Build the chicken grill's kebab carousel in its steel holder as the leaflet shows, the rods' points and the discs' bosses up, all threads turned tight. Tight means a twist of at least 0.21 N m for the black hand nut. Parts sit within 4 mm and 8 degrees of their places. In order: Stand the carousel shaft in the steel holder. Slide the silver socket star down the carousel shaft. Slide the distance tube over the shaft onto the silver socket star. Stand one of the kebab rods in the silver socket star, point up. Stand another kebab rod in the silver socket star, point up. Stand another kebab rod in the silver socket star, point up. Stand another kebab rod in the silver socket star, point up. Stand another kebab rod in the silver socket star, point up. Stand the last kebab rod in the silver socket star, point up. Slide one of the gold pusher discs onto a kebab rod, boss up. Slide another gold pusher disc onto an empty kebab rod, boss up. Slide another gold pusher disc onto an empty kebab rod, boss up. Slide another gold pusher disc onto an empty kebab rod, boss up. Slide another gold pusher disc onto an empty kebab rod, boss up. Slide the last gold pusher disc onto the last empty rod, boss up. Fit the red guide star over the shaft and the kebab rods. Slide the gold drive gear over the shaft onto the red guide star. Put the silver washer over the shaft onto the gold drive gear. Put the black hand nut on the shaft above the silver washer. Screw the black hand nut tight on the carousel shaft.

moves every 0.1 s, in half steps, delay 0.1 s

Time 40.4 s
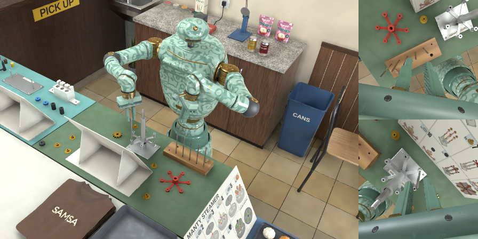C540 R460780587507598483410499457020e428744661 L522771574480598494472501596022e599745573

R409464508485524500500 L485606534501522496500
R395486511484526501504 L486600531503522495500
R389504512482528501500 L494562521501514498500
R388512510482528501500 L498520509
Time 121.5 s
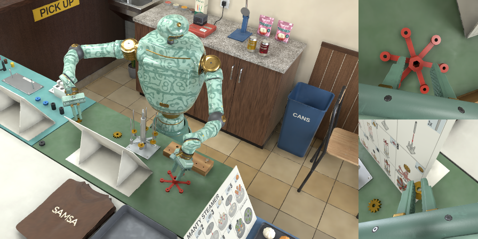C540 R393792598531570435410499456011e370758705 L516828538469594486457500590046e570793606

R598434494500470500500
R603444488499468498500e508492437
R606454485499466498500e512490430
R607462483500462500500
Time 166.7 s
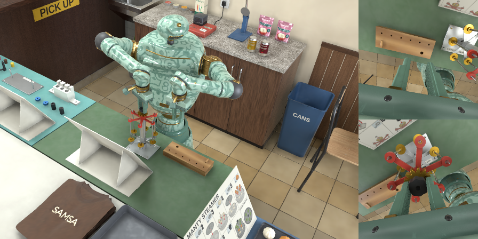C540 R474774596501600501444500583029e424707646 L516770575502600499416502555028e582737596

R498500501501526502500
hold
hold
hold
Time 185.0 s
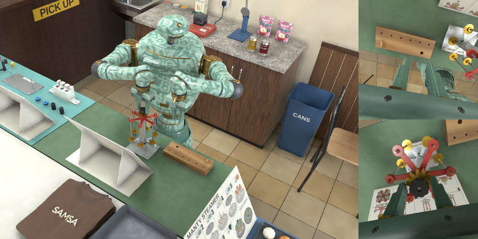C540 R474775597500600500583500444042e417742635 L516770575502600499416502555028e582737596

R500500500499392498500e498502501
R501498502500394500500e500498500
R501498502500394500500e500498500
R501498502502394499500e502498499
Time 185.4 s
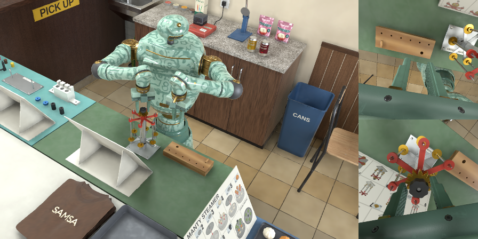C540 R474775597500600500596500529042e417743635 L516770575502600499416502555028e582737596

R499500502502394499500e500498500
R501500502501400498500e500500500
R500498500501438498500
R500498500500476500500
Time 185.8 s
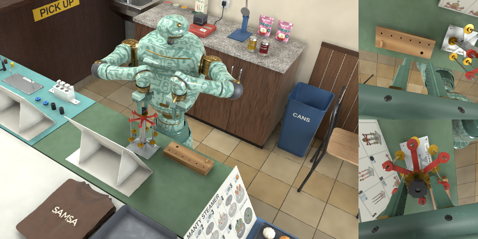C540 R474775597500600500557500582042e417743635 L516770575502600499416502555028e582737596

hold
hold
R501500502499502498460
R502500499499508498460
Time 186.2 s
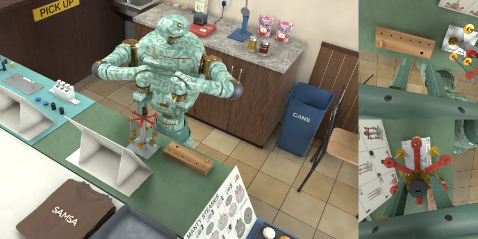C540 R474775596500600500548500588042e418743635 L516770575502600499416502555028e582737596

R500498500498544501469
R501498502498584501500
R499498502498602501500
R498498501499608502500
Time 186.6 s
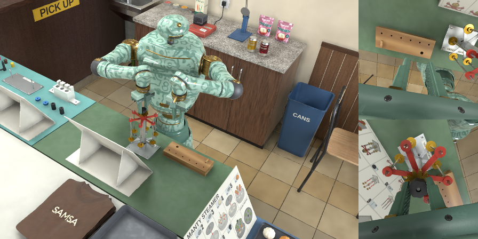C540 R474775596500600500572500569029e417740636 L517770575502600499416502555028e582737596

R498498501499608502500
R498498501499606502500
R498498501499606502500
R498498501499608504500
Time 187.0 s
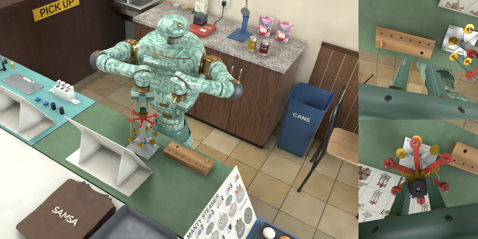C540 R474775596501600500599499488029e416730638 L517770575502600499416502555028e582737596

R498498501499608504500
R498498501499606504500
R499498502499606502500
R499498502501606502500
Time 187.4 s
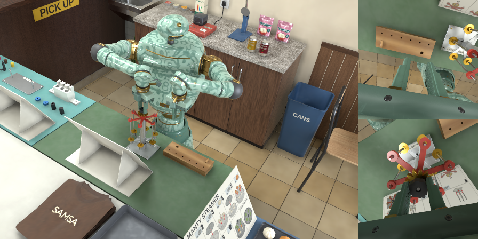C540 R474775596500600499562499421029e417721641 L517770575502600499416502555028e582737596

R499498502501606502500
R498498501501606504500e526452517
R499498502501606504500
R499498502499606504500e520470511
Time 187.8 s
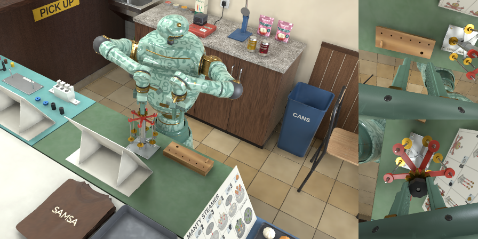C540 R474775596500600500489500401029e421712644 L516770575502600499416502555028e582737596

R499498502499606502500e509488503
R498498501499606502500e500500500
R500498500499606502500e498502501
R500498500499606502500e500500500
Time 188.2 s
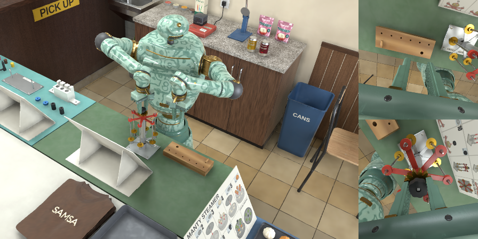C540 R474775596500600501422501438029e423709646 L516770575502600499416502555028e582737596

R500498500499606502500e500500500
R498498501499606502500e502496501
R498498501499608502500e502496501
R499498502499606504500e501498502
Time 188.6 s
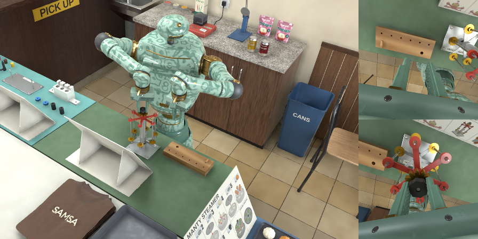C540 R474775596501600501400501501029e423709646 L517770575502600499416502555028e582737596

R501498502499606504500e502498501
R501498502499608504500e504496501
R499498502499608504500
R499498502499600502500
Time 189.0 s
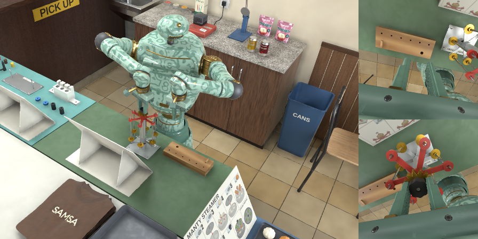C540 R474775596501600501437500578029e423709646 L516770575502600499416502555028e582737596

R499498502499562502500
R500498500501522502500
hold
hold
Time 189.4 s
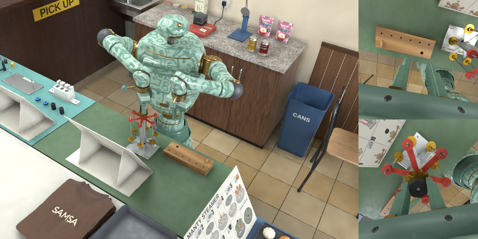C540 R474775596501600500470500595029e426704648 L516770575502600499416502555028e582737596

hold
R499498502
hold
hold
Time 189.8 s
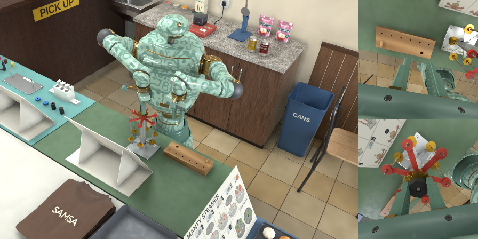C540 R474775596501600500470500595029e426704648 L516770575502600499416502555028e582737596

hold
R501498502501500502513
hold
R501498502500498500500
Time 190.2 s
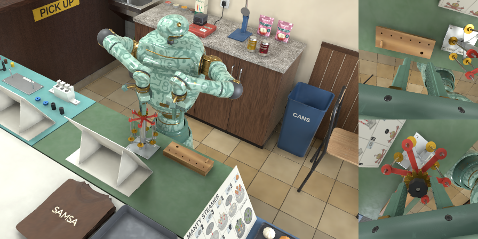C540 R474775596501600500470500595042e426704648 L516770575502600499416502555028e582737596

R499500502500466500500
R499500502500424500500
R501500502501400498500
R500500500501394498500
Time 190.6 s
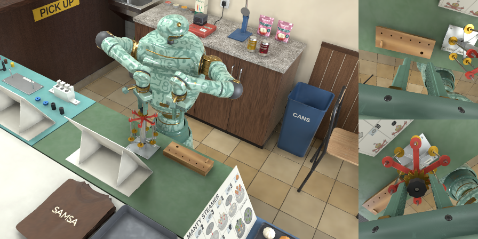C540 R474775597500600500438500579042e424707646 L516770575502600499416502555028e582737596

R500500500500392500500
R501500502500392500500
R501500502502394499500
R501500502501394498500
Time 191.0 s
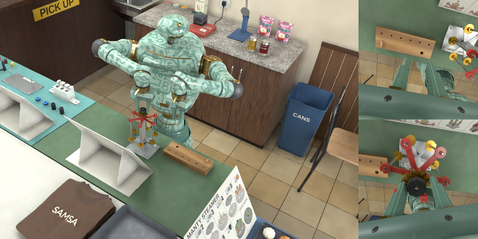C540 R474775597500600500401500511042e419716643 L516770575502600499416502555028e582737596

R500498500501394498500
R501498502500394500500
R501500502500394500500
R502500501500392500500
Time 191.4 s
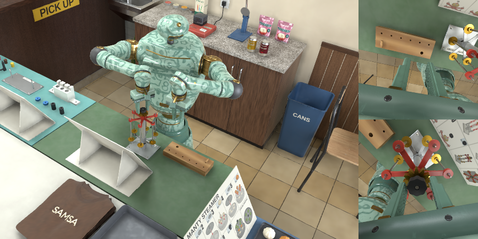C540 R474775596500600500422500438042e417725640 L516770575502600499416502555028e582737596

R501500502502394499500
R501500502502392499500e500548487
R501500502501392498500
R502500501499394498500
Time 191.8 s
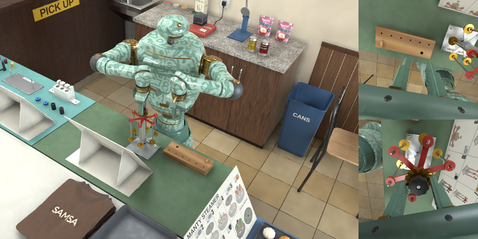C540 R474775597500600500489500401042e416734637 L516770575502600499416502555028e582737596

R502498501500394500500
R501498502500392500500
R500500500502394499500e503516497
R500500500502394499500e502502499
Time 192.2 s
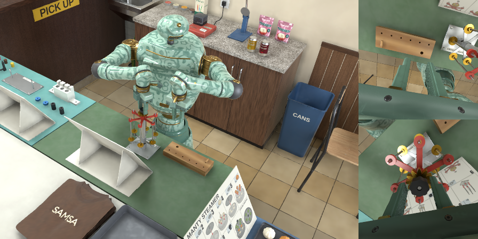C540 R474775597500600500554500416042e417743635 L517770575502600499416502555028e582737596

R501498502499394498500e500498500
R501498502499394498500e498500501
R499500502500394500500e500500500
R501500502502392499500e500498500
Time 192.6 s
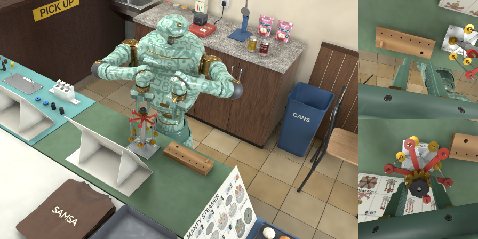C540 R474775597500600500599500488042e417743635 L516770575502600499416502555028e582737596

R501498502502392499500e500498500
R500498500501394498500e500498500
R500498500501394498500e497498503
R499500502500396500500e500498500
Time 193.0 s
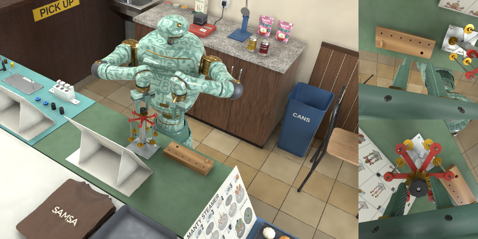C540 R474775596500600500579500562042e417743635 L516770575502600499416502555028e582737596

R501500502500428500500
R501498502500470500500e498498501
hold
hold
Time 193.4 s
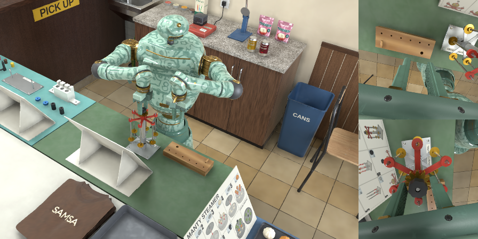C540 R474775597500600500546500589042e417743635 L516770575502600499416502555028e582737596

R502500499501502498460
R501502498501510498460
R502502499500542500471
R502502501498578501500
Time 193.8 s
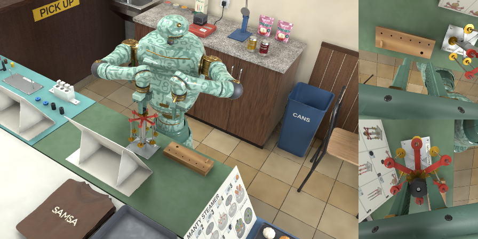C540 R474775596501600500549499587029e417742635 L516770575502600499416502555028e582737596

R500502500498598501500
R498502501498602501500
R498502499499602502500
R498502501499600502500
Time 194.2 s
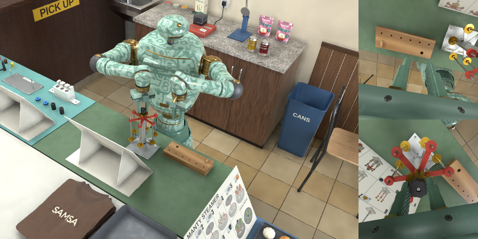C540 R474775596501600500595499532029e416735637 L517770575502600499416502555028e582737596

R498502501499600502500
R498502499499600502500
R498502499499600504500
R498502501499600504500
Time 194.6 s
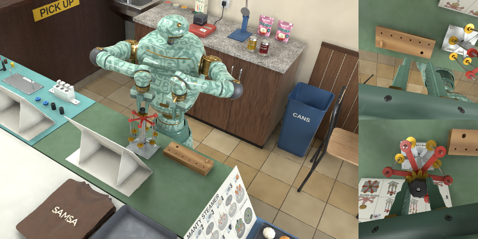C540 R474775596501600499595498469029e416726640 L517770575502600499416502555028e582737596

R498502501501600502500
R498502501501600502500
R498502501501598504500
R498502501499600504500
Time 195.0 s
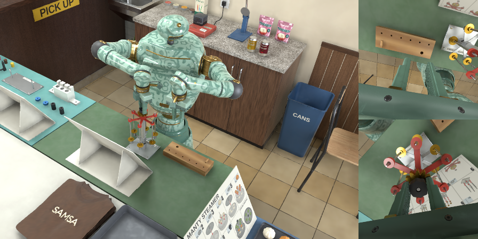C540 R474775596501600499542499409029e418718642 L517770575502600499416502555028e582737596

R497502503499600502500e524454516
R497502503499594502500
R498502501501560502500
R498500501501524502500
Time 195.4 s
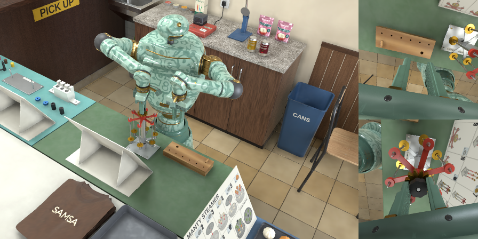C540 R474775596500600499475499403029e422709645 L517770575502600499416502555028e582737596

hold
hold
R499500502501522502500e499504498
R499500502501546502500
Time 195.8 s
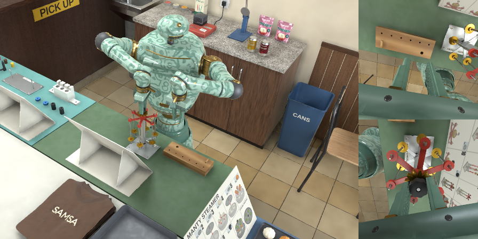C540 R474775596500600500469500405029e423708646 L517770575502600499416502555028e582737596

R499500502499556502500e505494503
R499500502499554502500e500500500
R496500501498534501500
R496500501500514500500
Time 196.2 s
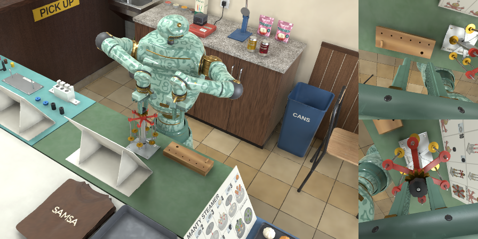C540 R475775596499600500436499423029e424708646 L517770575502600499416502555028e582737596

hold
hold
R497500503500490500500
R497500503500480500500
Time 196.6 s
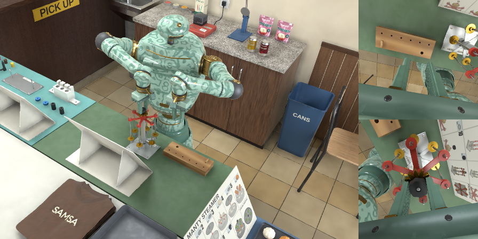C540 R475775596500600500435500424029e423708646 L517770575502600499416502555028e582737596

R496502501500476500500
R498502501501476502500
R501502502501484502500
hold
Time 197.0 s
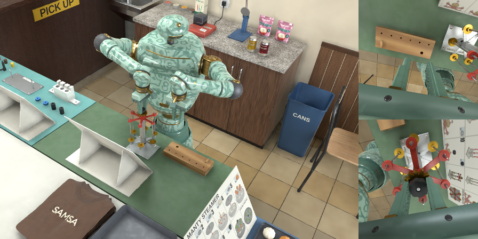C540 R474775596500600500447500415029e422710645 L516770575502600499416502555028e582737596

hold
hold
R500500500500500500500
hold
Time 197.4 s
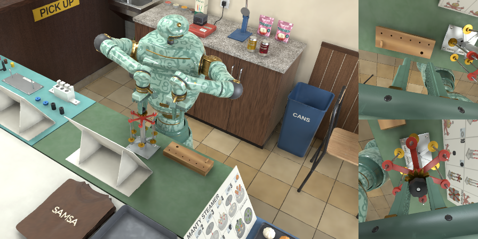C540 R474775596500600500448499415029e422710645 L516770575502600499416502555028e582737596

hold
hold
R501498502500500500500
hold
hold
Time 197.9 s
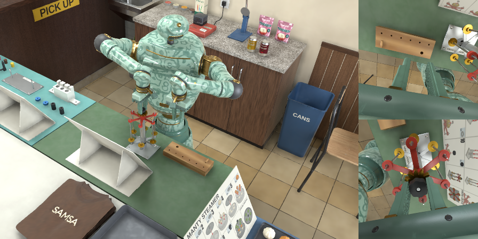C540 R474775596500600500447500415029e422710645 L516770575502600499416502555028e582737596

hold
R500500500500500500517
hold
hold
R501498502
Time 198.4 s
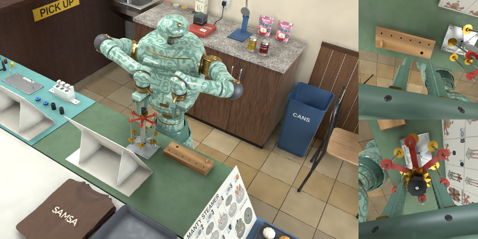C540 R474775596500600500447500415046e422710645 L516770575502600499416502555028e582737596

R501494502
R501476502500496500500
R501454502
R501430502
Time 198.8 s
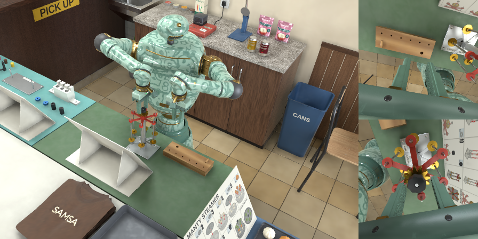C540 R474772596500600500448500414046e422710645 L516770575502600499416502555028e582737596

R497418509e505472517
R483434532e475478528
R467456556e452478542
R455472572e440478551
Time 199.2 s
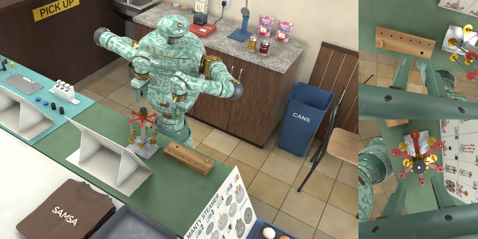C540 R472758601500600500449499414046e421704650 L517770575502600499416502555028e582737596

R453480579
R454484583
R460486575e437512542
R474490545e456520519
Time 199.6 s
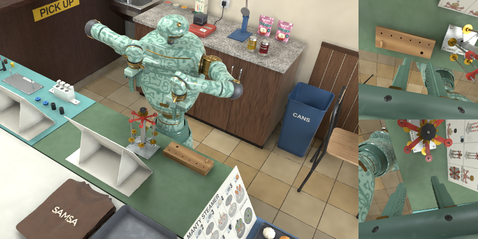C540 R462753617500600499449499414046e408700662 L517770575502600499416502555028e582737596

Re484512503
R501500502
hold
hold
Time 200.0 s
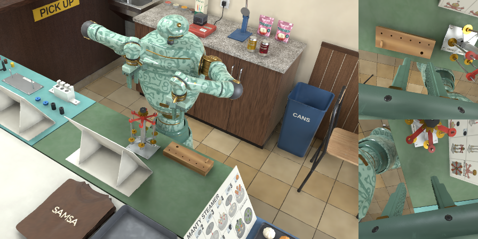C540 R460753620499600500449499414046e403703664 L517770575502600499416502555028e582737596

hold
R498502501
hold
hold
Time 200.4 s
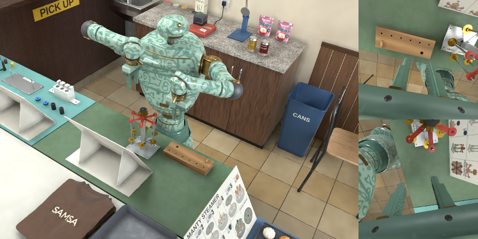C540 R460753620499600500449500414046e403703664 L516770575502600499416502555028e582737596

hold
hold
hold
hold
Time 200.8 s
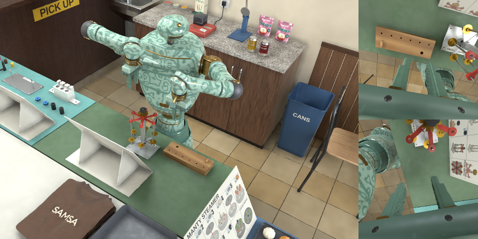C540 R460753620499600500449500414046e403703664 L516770575502600499416502555028e582737596

hold
hold
hold
hold
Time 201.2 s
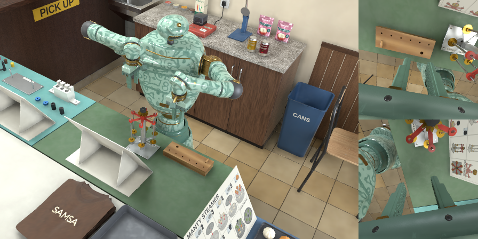C540 R460753620499600500449500414046e403703664 L516770575502600499416502555028e582737596

done
